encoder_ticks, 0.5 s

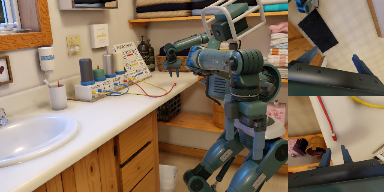R joints 52 140 -58 131 89 -92 124, 108 -566 73, -28 -42 -86, 82 -57 0, 32. L joints 114 6 86 81 67 95 91, 355 579 123, 0 0 -100, 0 100 0, 110. Torso joints 256. Base. Camera 747 1157 442, -23 -94 -26, -97 25 -5
2643,3644,1386,3543,3062,1002,3454,32,3344,2117,3026,2967,2808,3128,3086,110,256,0,0,2048

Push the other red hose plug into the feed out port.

2638,3612,1271,3573,2965,1086,3499,32,3344,2117,3026,2967,2808,3128,3086,110,256,0,0,2048
